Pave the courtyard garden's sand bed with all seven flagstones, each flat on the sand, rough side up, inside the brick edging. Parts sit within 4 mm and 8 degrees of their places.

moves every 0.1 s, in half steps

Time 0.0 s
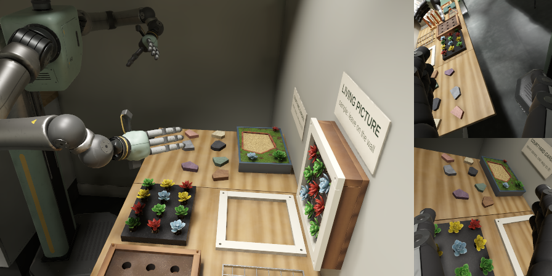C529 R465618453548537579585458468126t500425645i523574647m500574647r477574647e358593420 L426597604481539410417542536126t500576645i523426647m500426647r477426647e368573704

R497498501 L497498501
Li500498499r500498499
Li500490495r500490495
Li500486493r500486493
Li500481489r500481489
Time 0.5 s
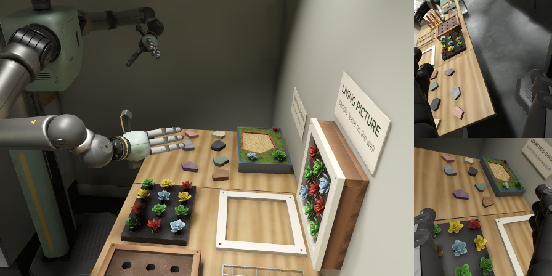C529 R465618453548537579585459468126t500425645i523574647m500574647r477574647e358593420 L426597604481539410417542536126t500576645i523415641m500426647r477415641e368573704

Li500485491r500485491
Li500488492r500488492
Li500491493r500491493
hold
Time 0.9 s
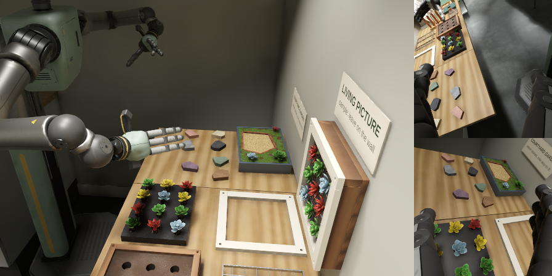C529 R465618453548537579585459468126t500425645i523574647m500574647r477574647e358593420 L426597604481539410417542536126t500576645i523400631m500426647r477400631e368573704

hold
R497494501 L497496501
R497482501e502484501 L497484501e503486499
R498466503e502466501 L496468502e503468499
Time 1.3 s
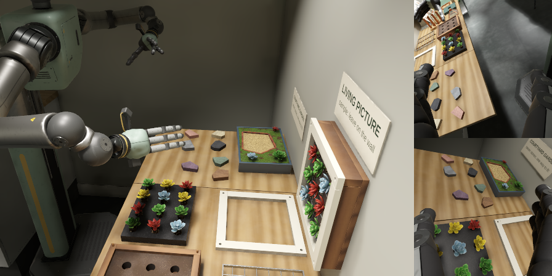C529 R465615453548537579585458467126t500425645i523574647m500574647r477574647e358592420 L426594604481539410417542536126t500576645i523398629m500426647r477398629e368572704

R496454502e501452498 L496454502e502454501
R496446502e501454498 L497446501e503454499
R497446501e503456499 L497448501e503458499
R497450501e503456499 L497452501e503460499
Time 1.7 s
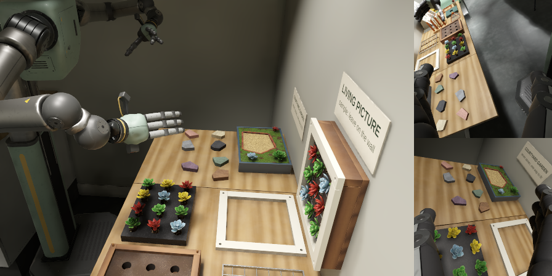C529 R465604453549537579585458467126t500425645i523574647m500574647r477574647e358583420 L426584604481539410417542536126t500576645i523398629m500426647r477398629e368562704

R497458501e503458499 L499458502e503460499
R499458502e503458499 L497458501e503460499
R499460502e503458499 L497460501e503460499
R497458501e502458501 L496458502e501460498
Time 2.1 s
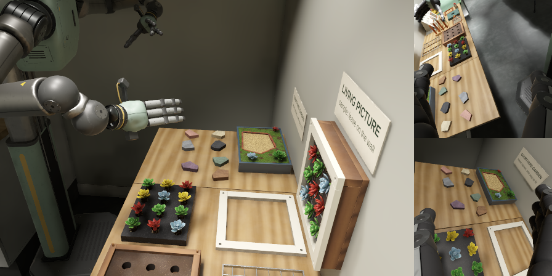C529 R465595453548537579585459468126t500425645i523574647m500574647r477574647e359573420 L426575604481539410417542536126t500576645i523398629m500426647r477398629e368553704

R496462502e500458500 L496462502e501460498
R496470502e500460500 L497472501e503462499
R497486501e499478502 L497488501
hold
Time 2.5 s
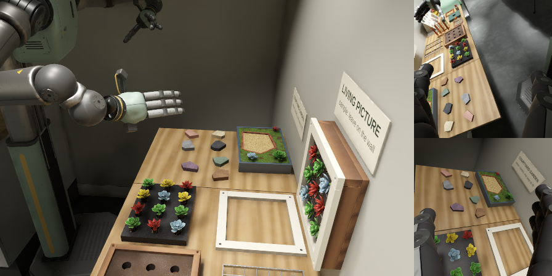C529 R465591453548537579585458468126t500425645i523574647m500574647r477574647e358566420 L426570604481539410417542536126t500576645i523398629m500426647r477398629e368546704

R497498501
hold
hold
hold
B505498497
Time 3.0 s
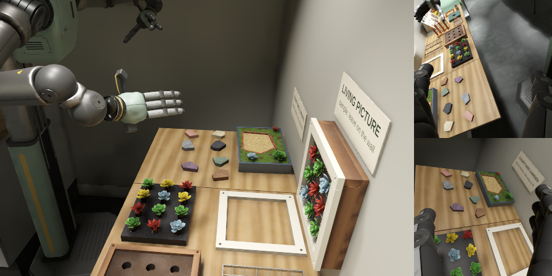C529 R465591453548537579585458468126t500425645i523574647m500574647r477574647e358566420 L426570604481539410417542536126t500576645i523398629m500426647r477398629e368546704

B514493491
B525487483
B534481477
L511500493 B543477472
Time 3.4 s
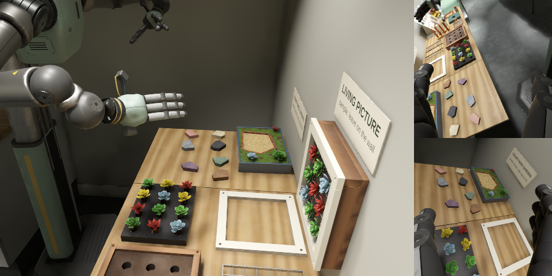C529 R468590445552537577583458464126t500425645i523574647m500574647r477574647e362566415 L437570597477539411419543540126t500576645i523398629m500426647r477398629e384546698

B549473468
B553471464
B553470463
B553470464
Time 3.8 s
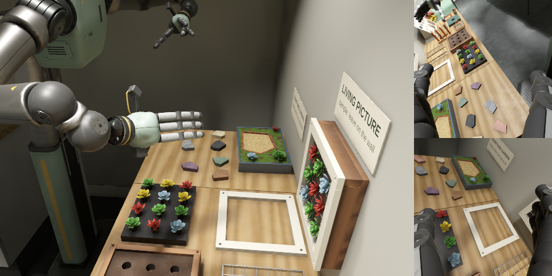C529 R481591420560537571579459455126t500425645i523574647m500574647r477574647e370566403 L465570575468539414423542548126t500576645i523398629m500426647r477398629e422546682

B551472466
B546474468
B539478473
B531483479
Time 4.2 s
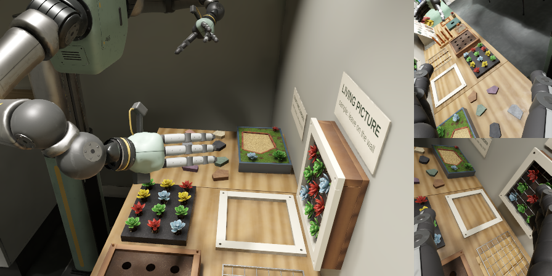C529 R488591397566537565575459448126t500425645i523574647m500574647r477574647e376566392 L487570553459539417428542555126t500576645i523398629m500426647r477398629e453546664

B522489485
B511495492
hold
hold
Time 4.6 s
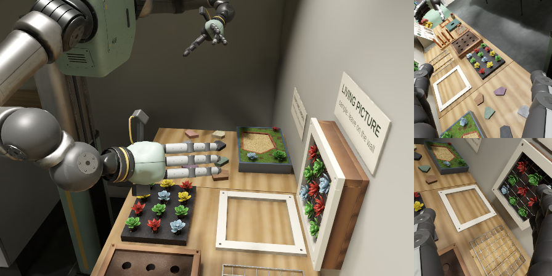C529 R489591391568537563573459446126t500425645i523574647m500574647r477574647e377567388 L493570547457539419430542557126t500576645i523398629m500426647r477398629e462545659

hold
hold
hold
hold
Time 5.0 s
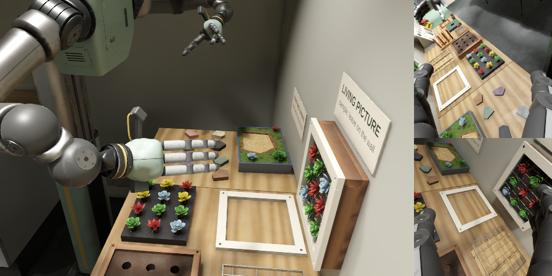C529 R489591392568537563573459446126t500425645i523574647m500574647r477574647e378566388 L492570547457539419430542557126t500576645i523398629m500426647r477398629e463546659

hold
hold
hold
L498502503
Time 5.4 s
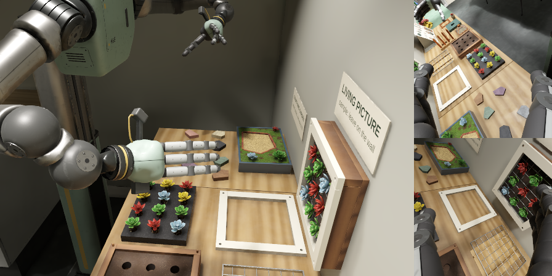C529 R489591391568537563573458446126t500425645i523574647m500574647r477574647e378566388 L492570547457539419430542557126t500576645i523398629m500426647r477398629e463546659

L507520492499502495500t500496500m500504500
L516540481498506487500t500493500m500508500
L523564472499510481500t500490500m500510500
L527584465503512476500t500490500m500510500
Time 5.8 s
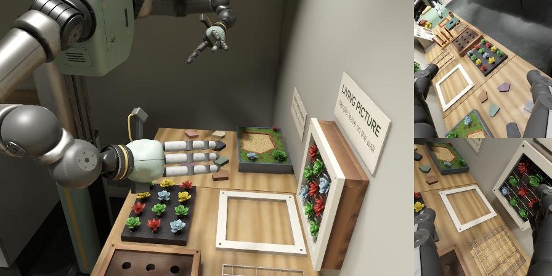C529 R489591391568537563573459446126t500425645i523574647m500574647r477574647e378566388 L496578543457542420436548560117t500569645i523398629m500434647r477398629e469550655

L528596461506518471500t500491500m500510500
L527600462510522467500t500492500m500510500
L527606462515526462500t500494500m500511500
L527606465517530459500t500494499m500511500e569510427
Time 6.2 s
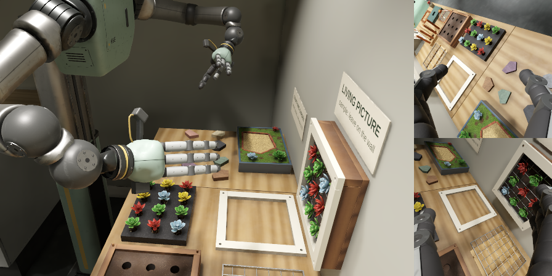C529 R489591391568537563573458446126t500425645i523574647m500574647r477574647e378566388 L502601535457557430459557571094t500559646i523398629m500447647r477398629e482556642

L524606468520534458500t500493499m500504500e567504421
L523606469524538456500t500493499m500504500e564498415
L519602472524540456500t500492500m500504500e560486414
L517600475524540459500t500501500e551488414
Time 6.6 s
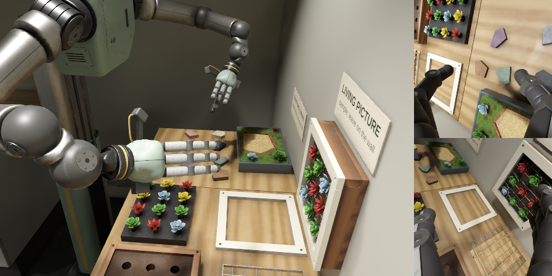C529 R489591391568537563573458446126t500425645i523574647m500574647r477574647e377566388 L508624528461579452498551586080t500551645i523398629m500454647r477398629e496556625

L515596479524540459500t500491500i500503503m500518498r500503503e542500413
L511594481524542459500t500500499i500499500m500501500r500499500e536504412
L508592482524542459500t500497500e528508412
L508588482523542460500t500498500i500499499r500499499
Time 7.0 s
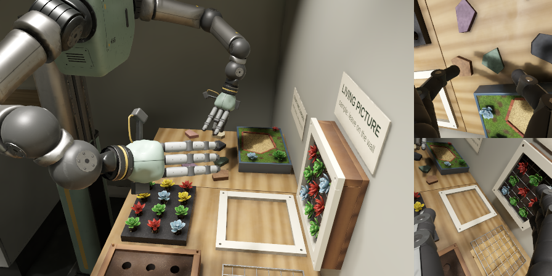C529 R489591391568537563573459446126t500425645i523574647m500574647r477574647e377567388 L511646524476595478539530587072t500549645i523398630m500459647r477398630e504556606

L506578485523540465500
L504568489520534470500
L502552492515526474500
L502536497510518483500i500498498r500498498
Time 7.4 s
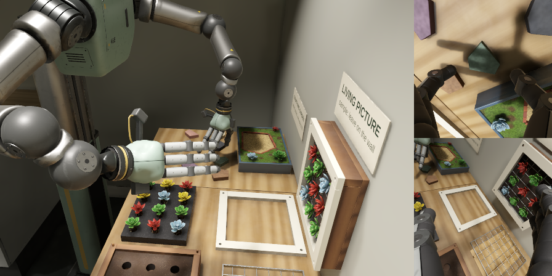C529 R489591391568537563573459446126t500425645i523574647m500574647r477574647e377567388 L513661521495600496564506576073t500546645i523399631m500456647r477399631e506560591

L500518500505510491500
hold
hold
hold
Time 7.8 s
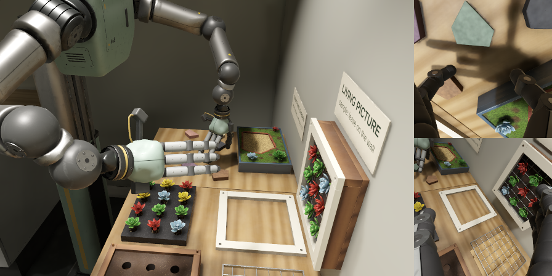C529 R489591391568537563573459446126t500425645i523574647m500574647r477574647e377567388 L513664521499600499568502574072t500546645i523399631m500456647r477399631e506561588

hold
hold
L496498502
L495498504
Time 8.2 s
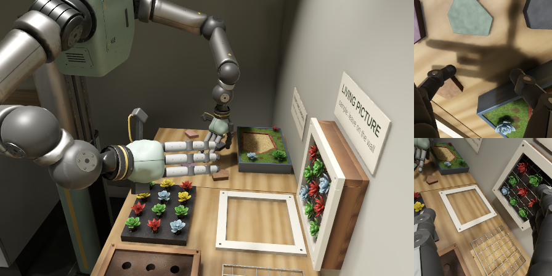C529 R489591391568537563573459446126t500425645i523574647m500574647r477574647e377567388 L513664520499600499568502574072t500546645i523399631m500456647r477399631e506561588

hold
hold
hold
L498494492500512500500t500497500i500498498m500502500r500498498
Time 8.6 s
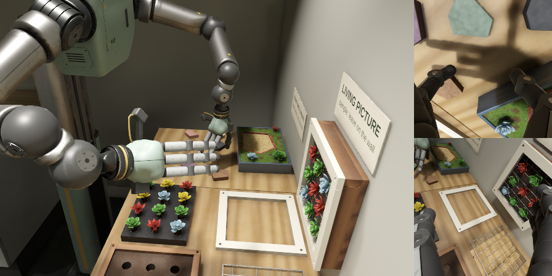C529 R489591391568537563573459446126t500425645i523574647m500574647r477574647e377567388 L513664521499600499568502574072t500546645i523399631m500456647r477399631e506561588

L498488483501528498500t500496500i500499499m500507500r500499499
L498488471499544495500t500499500i500498498m500501500r500498498
L499492462495554492500t500498500i500498498m500503500r500498498
L497494459494562487500t500499500i500497497m500498500r500497497
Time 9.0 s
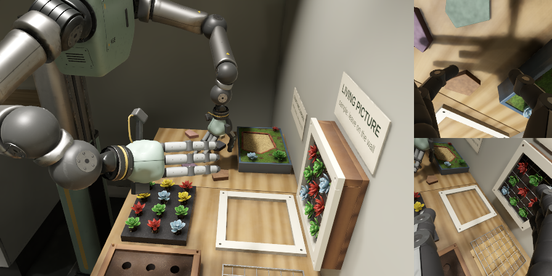C529 R489591391568537563573459446126t500425645i523574647m500574647r477574647e377567388 L513662513502600497589499545066t500544645i523400631m500460647r477400631e507559583

L498496457495568485500
L499498455498568492500e503480451
L499500455504566500500
L500502456510562506500
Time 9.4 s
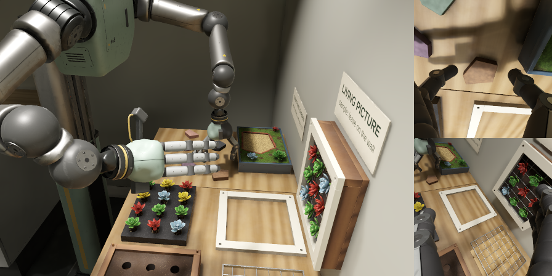C529 R489591391568537563573458446126t500425645i523574647m500574647r477574647e377567388 L513662503504600495600496497067t500543645i523400631m500458647r477400631e507555574

L499504462511554509500
L500506472508542507500
L500508484505528503500
L499504495502514501500
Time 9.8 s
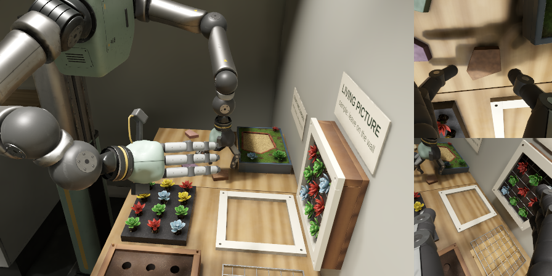C529 R489591391568537563573459446126t500425645i523574647m500574647r477574647e377567388 L513664497499600501595501469067t500543645i523400631m500458647r477400631e505554561

hold
hold
hold
L499506497
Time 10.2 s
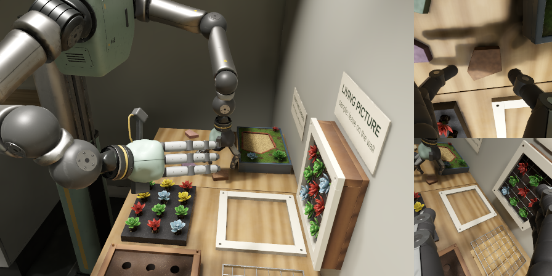C529 R489591391568537563573458446126t500425645i523574647m500574647r477574647e377567388 L513664498499600500595501469067t500543645i523400631m500458647r477400631e505554561

L500514496
L500520496
L499524497t500498500i500498498m500502500r500498498
L498524499m500503500
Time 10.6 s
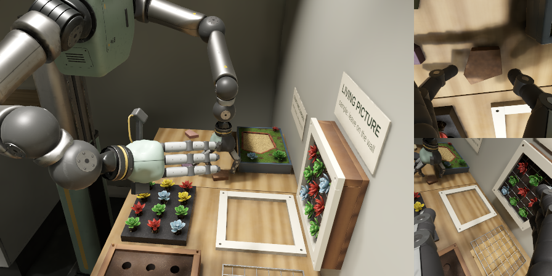C529 R489591391568537563573459446126t500425645i523574647m500574647r477574647e377567388 L513669496499600501595502469066t500543645i523400632m500459647r477400632e504556558

L499522502t500495499i500501500m500507499r500501500
L499518502t500498500i500497497m500502500r500497497
L499514502t500495500m500504500
L499508502t500495500m500505500
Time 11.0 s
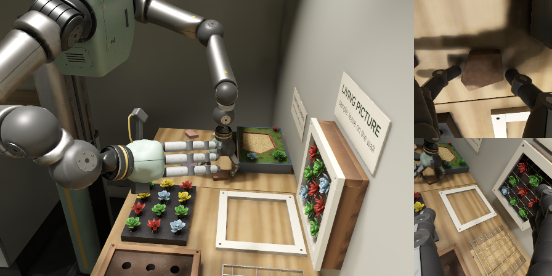C529 R489591391568537563573458446126t500425645i523574647m500574647r477574647e377567388 L514673496499600501595501469058t500539645i523402633m500464647r477402633e503559557

L498504503t500495500
L498502503t500495500m500504500
Lt500499500
Lt500496500i500499499m500508499r500499499
Lt500496499i500502501r500502501
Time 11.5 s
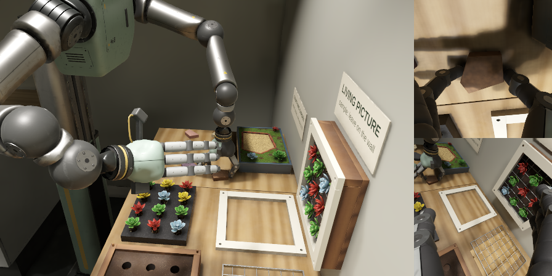C529 R489591391568537563573459446126t500425645i523574647m500574647r477574647e377567388 L514673496499600500595501469051t500536645i523402633m500467647r477402633e502560557

Lt500494499i500504503m500509498r500504503
Li500503502r500503502
L498494503i500501501r500501501
L498476503m500508499
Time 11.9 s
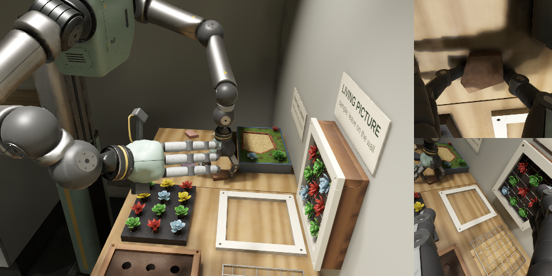C529 R489591391568537563573459446126t500425645i523574647m500574647r477574647e377567388 L513673496499600501595501469051t500536645i523409639m500468646r477409639e503560557

L503454506500496500500
L512434519500486500500
L524422535500476500500
L541426557500462500500
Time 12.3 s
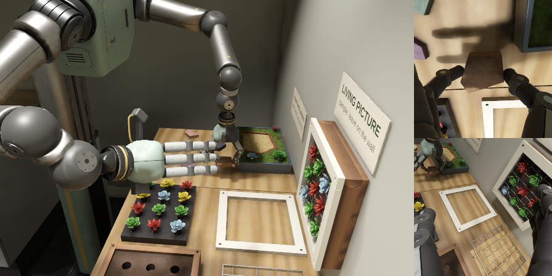C529 R489591391568537563573459446126t500425645i523574647m500574647r477574647e377567388 L518659501499600500598501482051t500536645i523407638m500468647r477407638e506553563

L554438574500450500500
L561458585500444500500e512476570
L567472588500440500500e506484569
L568484589500438500500e501496566
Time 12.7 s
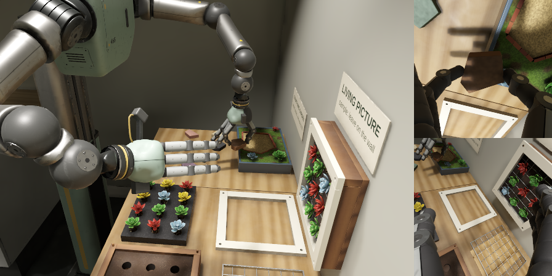C529 R489591391568537563573458446126t500425645i523574647m500574647r477574647e377567388 L530651516499600500598501519051t500536645i523407637m500468647r477407637e509547580

L568492589500438500500e498502555
L567498591500438500500e497506549
L569500592500436500500e496508542
L567506591501438498500e494512534
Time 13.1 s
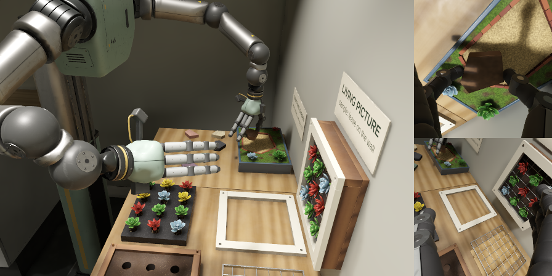C529 R489591391568537563573459446126t500425645i523574647m500574647r477574647e377567388 L547651538499600500575501566051t500536645i523407637m500468647r477407637e508548592

L567508588499438497500e494512526
L558516578501446498500e494516510
L550520569501454498500e499518497
L534526545500468500500
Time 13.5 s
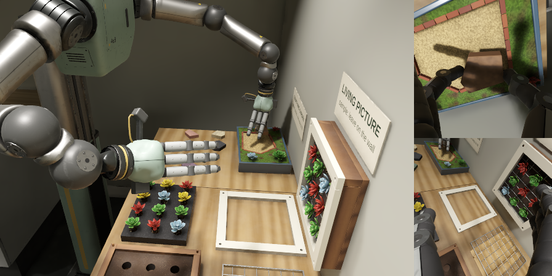C529 R489591391568537563573458446126t500425645i523574647m500574647r477574647e377567388 L560655554499600500545500589051t500536645i523407637m500468647r477407637e507551596

L520524528498482499500
L505514512501492498500
L499502506501498498500
hold
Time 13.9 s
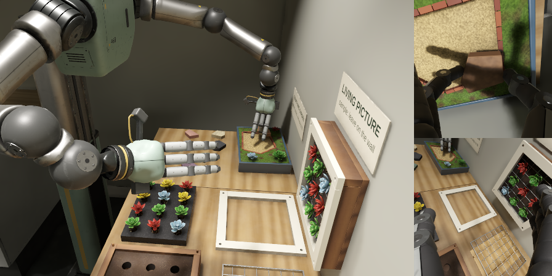C529 R489591391568537563573459446126t500425645i523574647m500574647r477574647e377567388 L561658556500600500540500592051t500536645i523407637m500468647r477407637e507554595

hold
L501506498
L502514497
L499518497
